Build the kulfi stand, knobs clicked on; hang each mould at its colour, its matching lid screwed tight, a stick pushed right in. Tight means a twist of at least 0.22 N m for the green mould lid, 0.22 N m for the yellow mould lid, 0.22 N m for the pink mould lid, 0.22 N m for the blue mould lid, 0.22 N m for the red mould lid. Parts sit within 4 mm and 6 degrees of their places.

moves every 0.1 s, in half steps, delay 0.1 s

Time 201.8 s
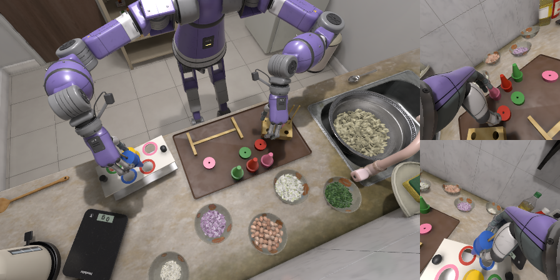C564 R432656311514599509536503407042t516515624i524572625m506573625r490543555e387630393 L550676350489599498487500599061t515491624i524415625m506416625r490460566e605636429

R473516491489486515500 L502520497500518488500
R487506495 L501510498501508494500
hold
hold
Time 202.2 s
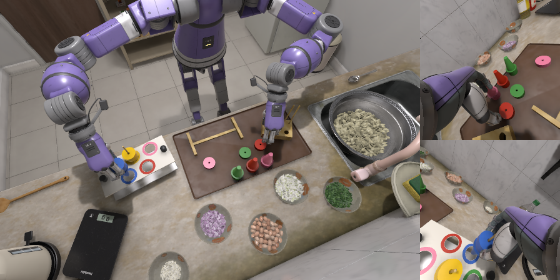C564 R424660307501600500546499411042t516515624i524572625m506573625r490543555e386630395 L551682348500600500503500600061t515491624i524415625m506416625r490460566e604637427

hold
L500500496497494501500
L502500489498488499500
L506500478500478500500
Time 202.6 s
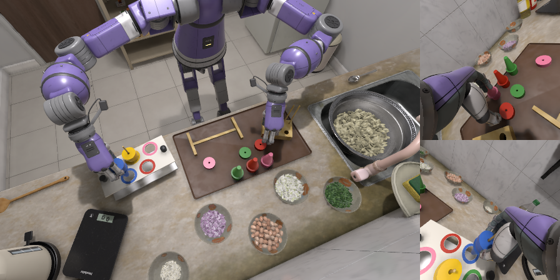C564 R424660307501600500546499411042t516515624i524572625m506573625r490543555e386630395 L551682348500600499501501600061t515491624i524415625m506416625r490460566e604637427

L507498467500468500500
L508498458500458500500
L510500455500450500500
L510500450500448500500
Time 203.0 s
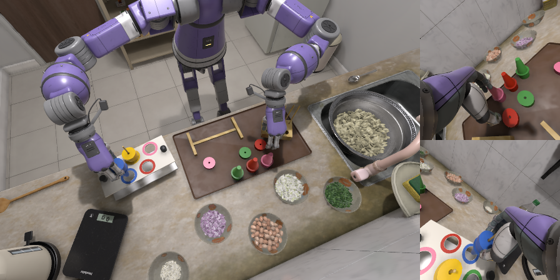C564 R424660307501600500546499411042t516515624i524572625m506573625r490543555e386630395 L552682341500600500479500598061t515491624i524415625m506416625r490460566e599637421

L509500452498450499500
L509498457498454499500
L508500466500462500500
L507500476500474500500
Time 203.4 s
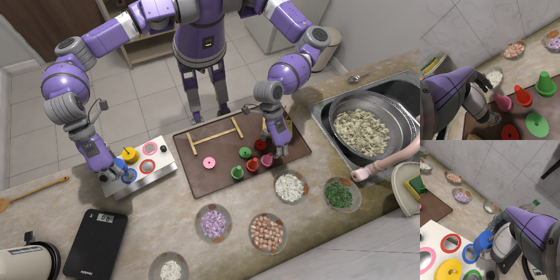C564 R424660307501600500546500411042t516515624i524572625m506573625r490543555e386630395 L554682331500600500445500583061t515491624i524415625m506416625r490460566e589637411

L503500486498486499500
L501498494498494499500
L499500497
hold
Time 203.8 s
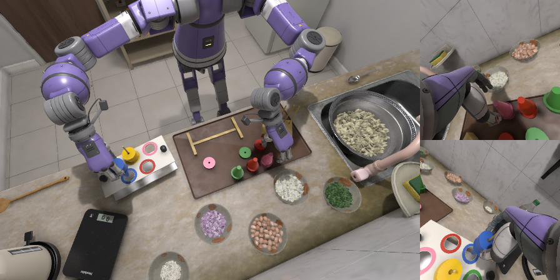C564 R424660307501600500546499411042t516515624i524572625m506573625r490543555e386630395 L555682328500600499434501575061t515491624i524415625m506416625r490460566e584637408

hold
R500506500498500499500 L500506500
R499512502 L502516501
R499520502 L502530501
